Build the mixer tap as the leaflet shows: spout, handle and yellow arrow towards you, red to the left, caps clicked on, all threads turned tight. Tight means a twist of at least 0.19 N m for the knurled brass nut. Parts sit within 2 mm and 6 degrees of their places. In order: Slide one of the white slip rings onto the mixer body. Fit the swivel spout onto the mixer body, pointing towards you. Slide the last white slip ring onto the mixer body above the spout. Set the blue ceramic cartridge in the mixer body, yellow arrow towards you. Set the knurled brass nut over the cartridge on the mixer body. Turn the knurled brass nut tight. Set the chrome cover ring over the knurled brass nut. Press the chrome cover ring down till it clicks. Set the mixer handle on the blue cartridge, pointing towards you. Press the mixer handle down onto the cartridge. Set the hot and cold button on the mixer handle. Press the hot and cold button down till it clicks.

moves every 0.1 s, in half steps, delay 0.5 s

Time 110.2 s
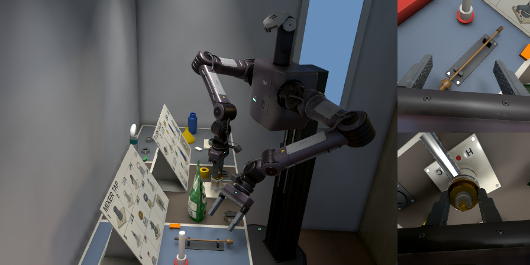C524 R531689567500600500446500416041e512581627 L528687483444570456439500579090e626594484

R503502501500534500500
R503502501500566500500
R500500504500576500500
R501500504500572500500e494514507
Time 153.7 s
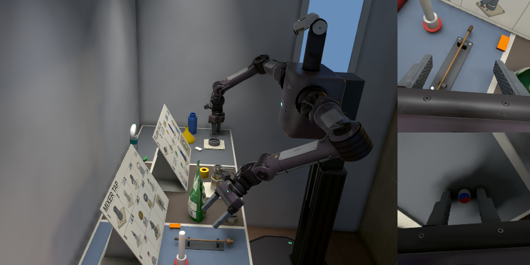C524 R539711724500600500562500579035e599599720 L519687489433570475465500594090e612594459

hold
hold
R503500501
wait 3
R497474493500502500500
R493446483500506500500
R486432460500510500500
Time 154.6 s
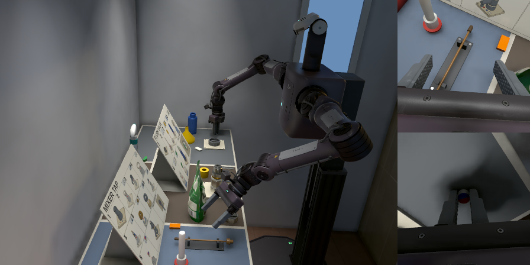C524 R539711724500600500562500579017e600599720 L519687489433570475465500594090e612594459

R480432435500512500500
R476438419500514500500
R477448410500516500500
R479454405500518500500
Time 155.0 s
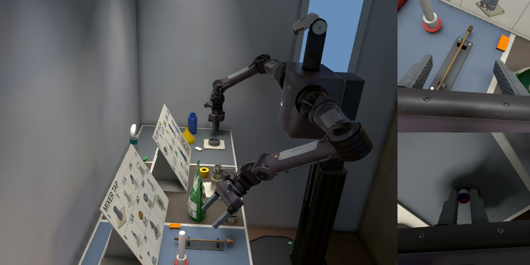C524 R539707723500600500563500578017e601599720 L519687489434570475465500594090e612594459

R480458402500520500500e461482488
R484464401497522499500e455480486
R488466399497522499500e449482480
R490470399500522500500e448480478
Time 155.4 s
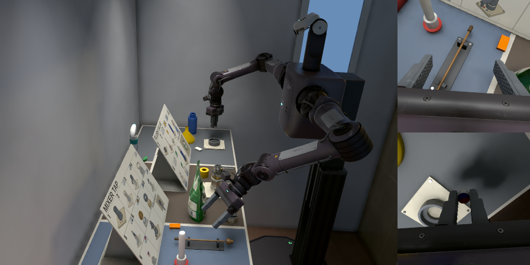C524 R534692708499600500570500571017e602596720 L519687489434570475465500594090e612594459

R491472398500524500500e444476473
R495474396498524501500e440466464
R497474396498524501500e436458454
R497476396499526498500e437456450
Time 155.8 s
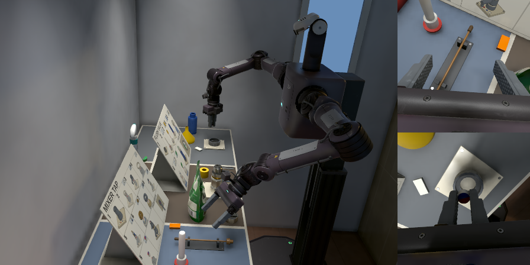C524 R530683686500600500581500559017e594593718 L519687489433570475465500594090e612594459

R499478395499526498500e436464442
R501480396500526500500e441468440
R501480396498526501500e445468432
R503480395498526501500e448474430
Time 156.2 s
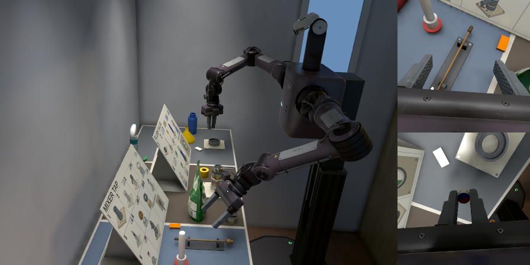C524 R527676663499600500590501544017e581587712 L519687489433570475465500594090e612594459

R506482396498526501500e452484429
R507486394498524501500e455480421
R505486395500524500500e461474412
R508486396500524500500e466484415
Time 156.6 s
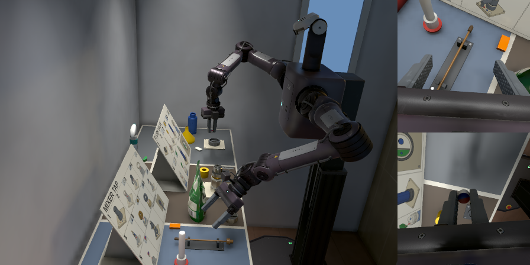C524 R527671640500600500597500526017e567579699 L519687489434570475465500594090e612594459

R510488395498522501500e470496415
R510492395498520501500e478490408
R510494397500520500500e487482402
R510500395500518500500e488496401
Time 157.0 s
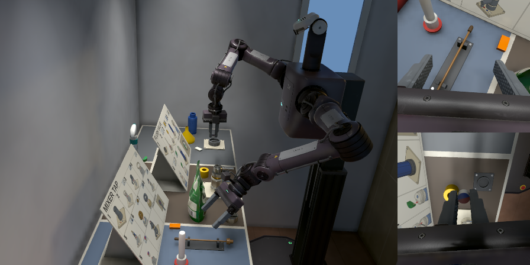C524 R528667616500600500600500507017e556574682 L519687489433570475465500594090e612594459

R509510399498518501500e491514407 L503500501
R511528414498516501500e493526419
R509542432498512501500
R505544464
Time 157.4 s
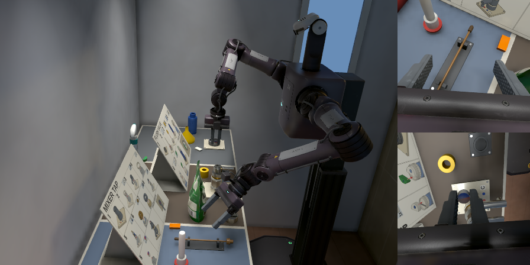C524 R529665592500600500599500490017e549571662 L519687489434570475465500594090e612594459

R502536488
R501520502
hold
hold
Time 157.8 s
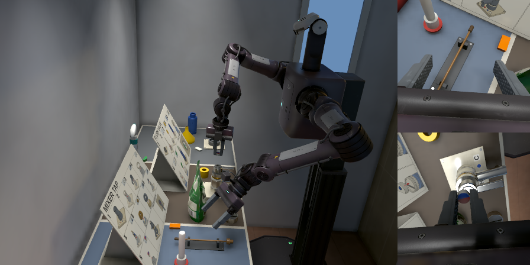C524 R531668571500600500597500477017e547573640 L519687488434571475465500594090e612593459

hold
hold
hold
hold
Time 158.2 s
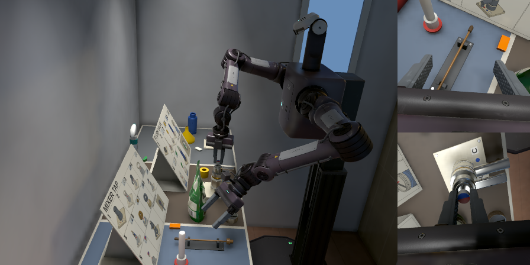C524 R531675567500600499597500476017e547578635 L519687489433570475465500594090e612593459

hold
R503502503
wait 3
R501506502500498500500
R501510502500496500500
R503510501
R503510501
R503512501
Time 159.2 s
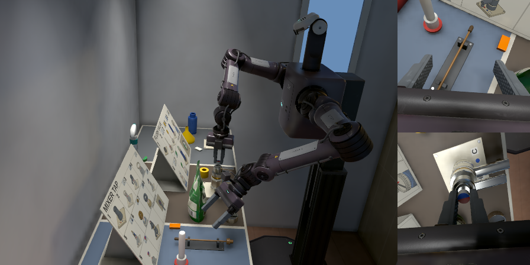C524 R531675568500600500597500476017e547578635 L519687489433570475465500594090e612593459

R503512501
hold
hold
hold
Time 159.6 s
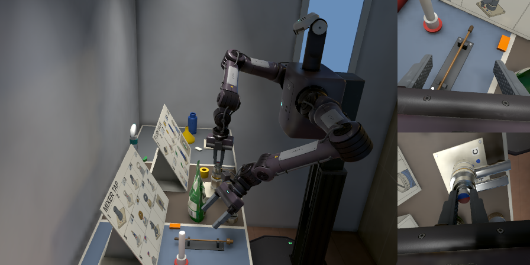C524 R531676568500600500597500478017e546579635 L519687489433570475465500594090e612593459

R501502504
R501502504500500500514
hold
hold
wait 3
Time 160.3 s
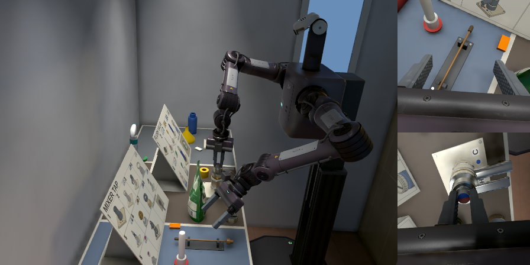C524 R531678567500600500597500478017e546580634 L519687489433570475465500594090e612593459

R503498501
R502488499
R503478501500500500482
R503480501
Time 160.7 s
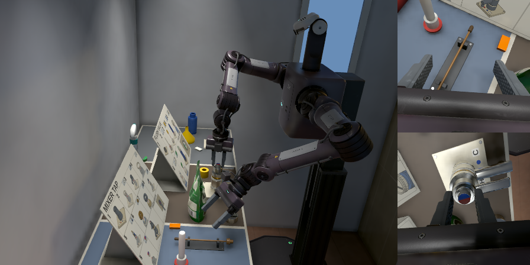C524 R531678568500600500597500478031e546580634 L519687489433570475465500594090e612593459

R503490501
R501498502
hold
R501500502500500500478
hold
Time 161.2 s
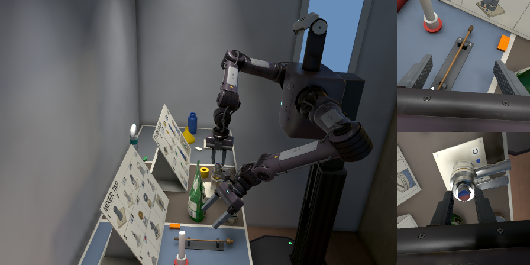C524 R531675567500600500597500478031e546579635 L519687489433570475465500594090e612593459

hold
hold
R503504503
R503510503
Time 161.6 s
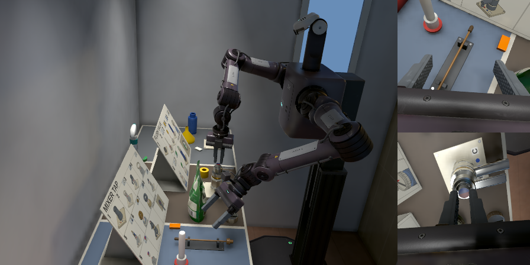C524 R531674567500600500597500478013e547578635 L519687489433570475465500594090e612593459

R503514501
R503518501
R501520502
R501526504
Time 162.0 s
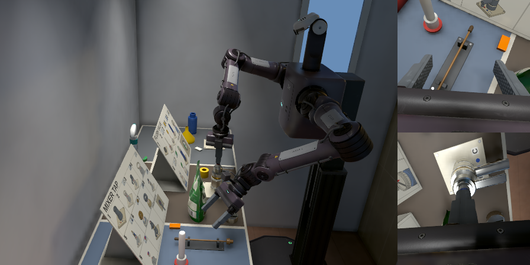C524 R531674567500600500597500478000e547578635 L519687489433570475465500594090e612593459

R501534504
R501542504e499514492
R501544502
R498504501500500500510
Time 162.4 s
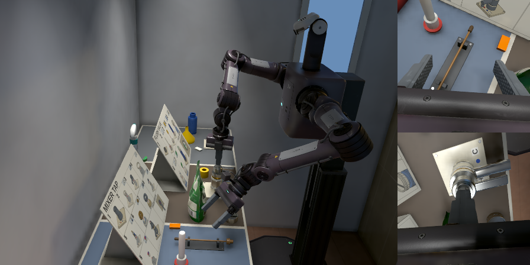C524 R531676567500600500597500478000e546579634 L519687489433570475465500594090e612593459

R498502501500500500505
R498504501
hold
hold
